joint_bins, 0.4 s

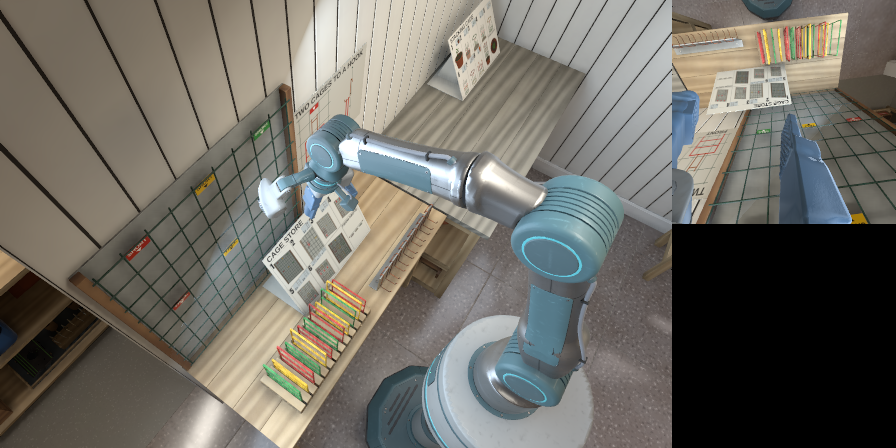R joints 2 14 97 4 58 20, 580 -4 652, 19 5 -98, 39 91 12, 90. Torso joints 419. Base. Camera 263 392 1467, 27 -42 -87, -82 -57 2

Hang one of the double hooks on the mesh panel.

122 144 158 135 55 179 255 128 128 128 128
